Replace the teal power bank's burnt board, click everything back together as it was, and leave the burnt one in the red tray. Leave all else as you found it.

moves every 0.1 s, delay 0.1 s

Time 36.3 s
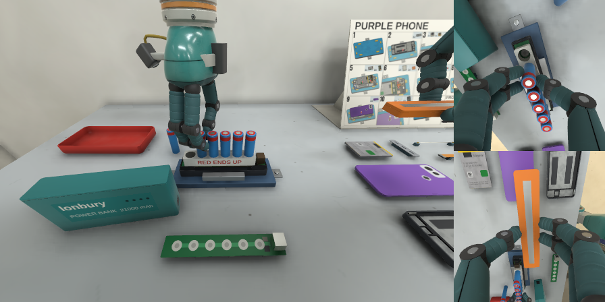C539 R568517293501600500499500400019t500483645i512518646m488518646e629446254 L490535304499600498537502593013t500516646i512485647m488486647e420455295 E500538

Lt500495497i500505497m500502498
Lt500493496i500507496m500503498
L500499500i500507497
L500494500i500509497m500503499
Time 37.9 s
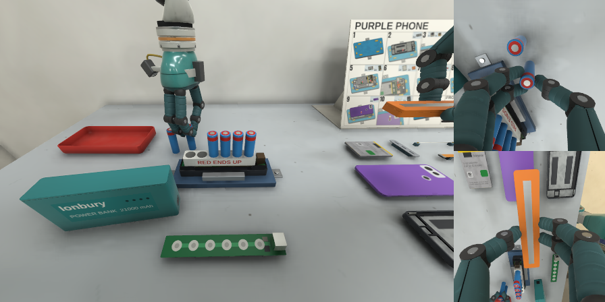C539 R568517293501600500499500400019t500482645i512518646m488518646e629446254 L481543324499600498537503593008t500513645i512485647m488492645e418461294 E500538

hold
hold
Lt500496499i500507498
L500499500t500499499i500502499
Lt500501500i500499500m500499500
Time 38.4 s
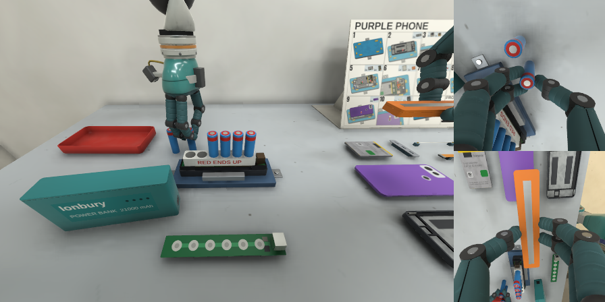C539 R568517293501600500498500400019t500482645i512518646m488518646e629446254 L481545324499600498537502593008t500514645i512485647m488492645e418462294 E500538

L500499500t500502500i500498500m500497500
L500494500t500503500i500497500m500496500e500493500
L501486500t500504500i500496500m500495500
L502473498t500505500i500495500m500492501
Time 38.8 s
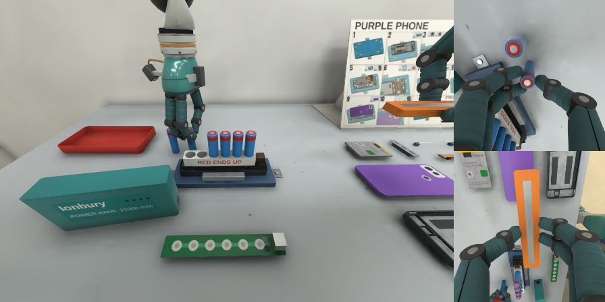C539 R568517293501600500499500400019t500482645i512518646m488518646e629446254 L481544324499600498537502593013t500516645i512483647m488489645e418461294 E500538

L504464494i500497500m500492502
L514468482t500503501
L524479469t500502500m500496501
L529489462
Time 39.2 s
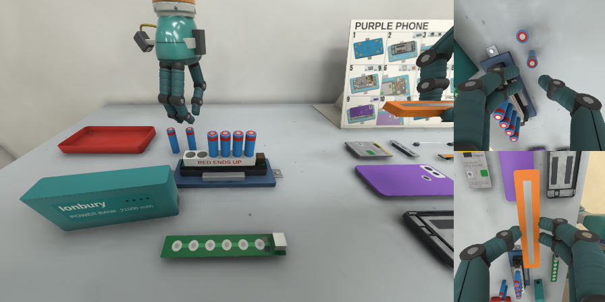C539 R568517293501600500499500400019t500482645i512518646m488518646e629446254 L484531321499600498537502593023t500521645i512479647m488481646e417454294 E500538

L527498464
L520508474
L512515485t500496500i500505499m500504500
L505516493i500506499
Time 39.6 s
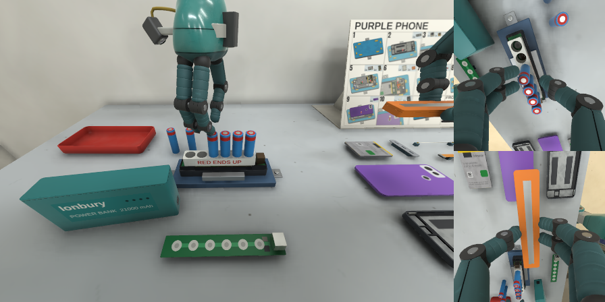C539 R568517293501600500498500400019t500482645i512518646m488518646e629446254 L494530306498600498537502593026t500522645i512479647m488479646e423453295 E500538

L501514498t500496500m500505500
L500508500500500499500t500496500i500505500m500505500
Lt500496500i500504500m500505500
Lt500496500i500504500m500505500
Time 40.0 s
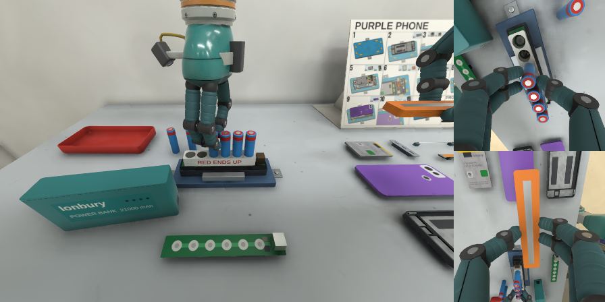C539 R568517293501600500499500400019t500482645i512518646m488518646e629446254 L496535304499600498537502593016t500517645i512485646m488484646e425456296 E500538

Lt500499500i500501500m500501500
Lt500497499i500503499m500501499
Lt500495498i500505498m500502499
Lm500503499
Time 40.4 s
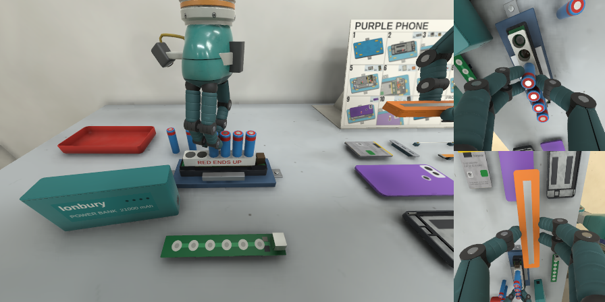C539 R568517293501600500499500400019t500482645i512518646m488518646e629446254 L496535304499600498537502593012t500516646i512486647m488488646e425456296 E500538

L500495500t500494498i500507498m500504499e501493500
Re499496500 L500489502t500494498
L499483509
L498481518t500494498i500508497
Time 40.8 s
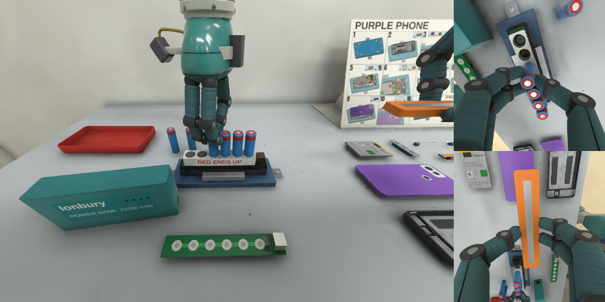C539 R568517293501600500499500400019t500482645i512518646m488518646e629446254 L496533305499600498537502593008t500514645i512486647m488491645e425454296 E500538

R500502500500500500500 L495492530
L493504540m500502499
R500500500 L492519537
L492529528
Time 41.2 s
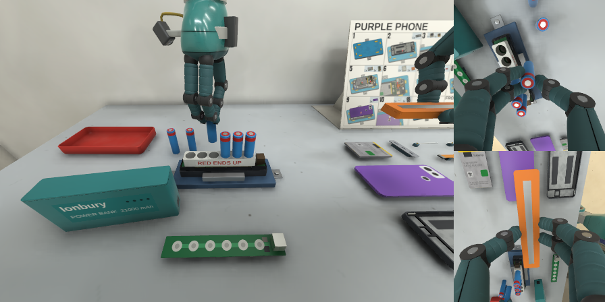C539 R568517293501600500499500400019t500482645i512518646m488518646e629446254 L494530317499600498537502593008t500514645i512486647m488491645e425453296 E500538

L496530515
L499526505
L500519500
L500512499
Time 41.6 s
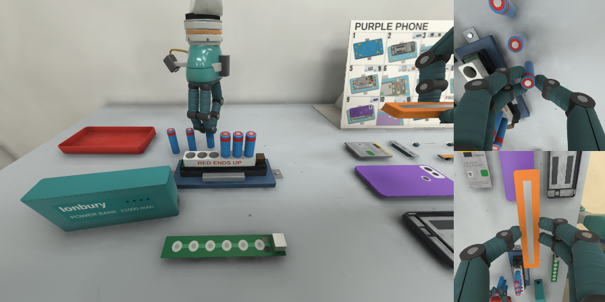C539 R568517293501600500499500400019t500482645i512518646m488518646e629446254 L492542325499600498537502593008t500514645i512486647m488491645e427461296 E500538

L500506500
hold
hold
Lt500495498i500506498m500501500
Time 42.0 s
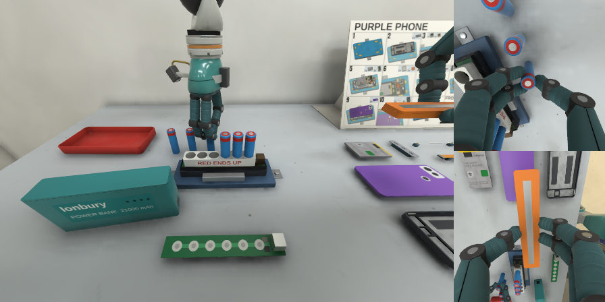C539 R568517293501600500499500400019t500482645i512518646m488518646e629446254 L492545325499600498537502593008t500514645i512487647m488491645e427463296 E500538

L499500500t500498499i500502499
Lt500501500i500499500m500499500
L500499500t500502500i500498500m500498500
L500494500t500504500i500497500m500496500
L500487499t500504500i500496500m500495500
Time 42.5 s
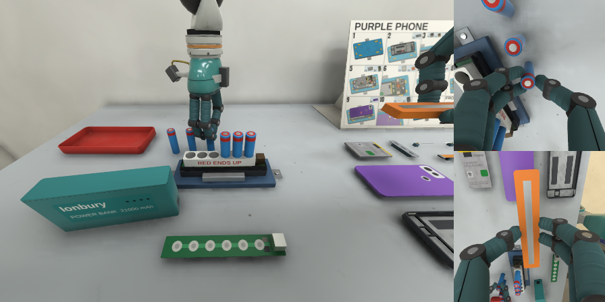C539 R568517293501600500499500400019t500482645i512518646m488518646e629446254 L492545325499600498537502593011t500515645i512485647m488490645e427463296 E500538

L501474498t500506500i500495500m500492501
L503465495t500504500m500492501
L509468482
L515477468
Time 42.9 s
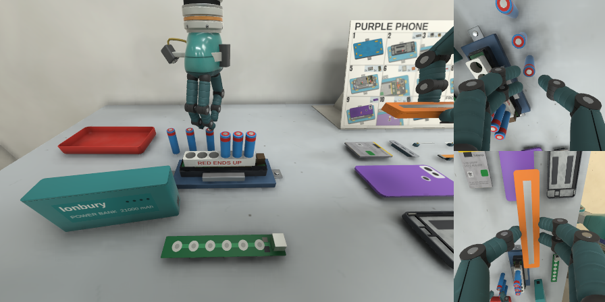C539 R568517293501600500499500400019t500482645i512518646m488518646e629446254 L493535323499600498537502593022t500521645i512480647m488483646e426457296 E500538

L518489462
L518499464
L513509473
Rt500529486 L507514485t500497501i500505500m500503501e507504502
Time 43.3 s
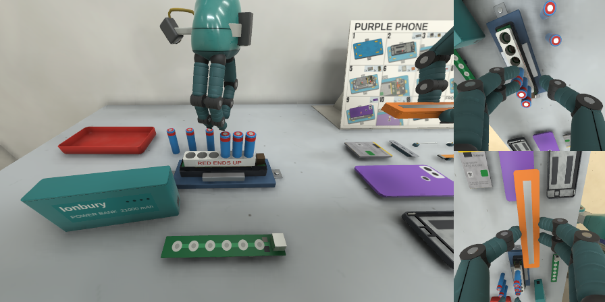C539 R568517293501600500499500400019t500482645i512518646m488518646e629446254 L499529309499600498537502593025t500522645i512479647m488480646e428453296 E500538

L502516493t500496501m500504501
L501513498t500495500i500506500m500505500
L500508500t500494500i500506500m500506500
Lt500494500i500506500m500506500
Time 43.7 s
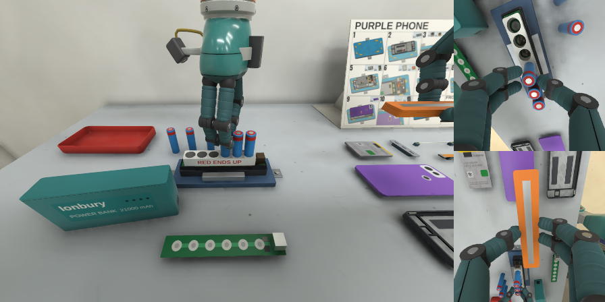C539 R568517293501600500499500400019t500482645i512517646m488517646e629445254 L501534304499600498537502593018t500518646i512484647m488483647e430455297 E500538

Lt500497500i500502500m500505500
Lt500497498i500503498m500502498
Lt500494497i500506497m500503498
Lt500493497i500508497m500503498
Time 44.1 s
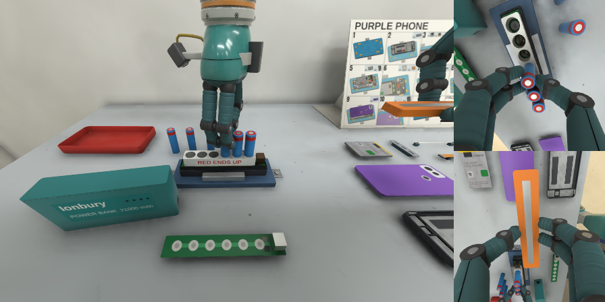C539 R568517293501600500499500400019t500482645i512517646m488517646e629445254 L501535304499600498537502593011t500515646i512485647m488489647e430456297 E500538

L500499500m500503499
L500494500i500508497
L500489502i500509497
L501483510t500494498
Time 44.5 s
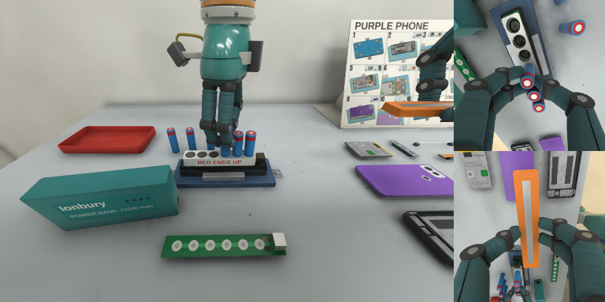C539 R568517293501600500499500400019t500482645i512517646m488517646e629445254 L501534304499600498537502593008t500514645i512486647m488491645e430455297 E500538

L502482519
L508491532
L513505539
L515520537
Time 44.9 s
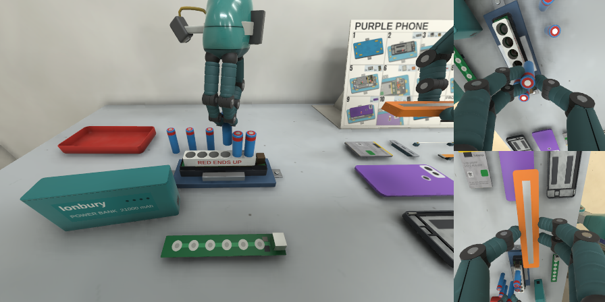C539 R568517293501600500499500400019t500482645i512517646m488517646e629446254 L503528313499600498537502593008t500514645i512486647m488491645e432453297 E500538

L513528528
L507531515
L502527505
L500520500
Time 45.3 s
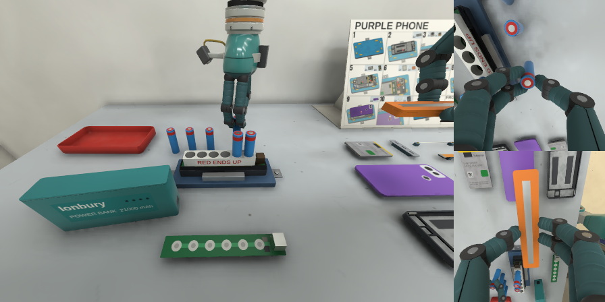C539 R568517293501600500499500400019t500482645i512517646m488517646e629445254 L508539324499600497537503593008t500514645i512486647m488491645e441461298 E500538

L500513499
L500506500
hold
hold
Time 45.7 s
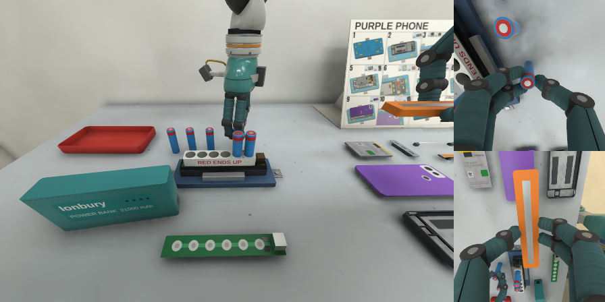C539 R568517293501600500499500400019t500482645i512517646m488517646e629445254 L508545325499600498537502593008t500514645i512486647m488491645e442465298 E500538

hold
Lt500497499i500504499m500501500
L499500500t500501500i500501500m500501500
Lt500502500i500498500m500498500
L500499500t500503500i500497500m500497500
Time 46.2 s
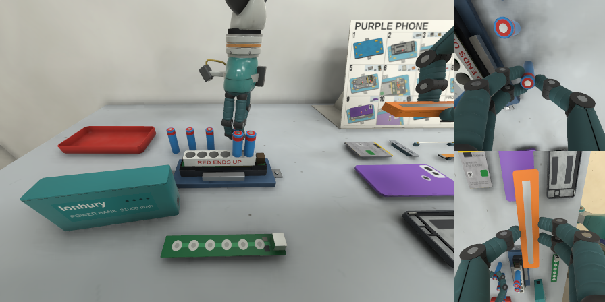C539 R568517293501600500499500400019t500482645i512517646m488517646e629446254 L508544325499600498537502593009t500515645i512485647m488491645e442465298 E500538

L500495500t500503500i500496500m500495500
L500487500t500506500i500494500m500491501
L500476499i500496500m500492501
L500467495m500493501
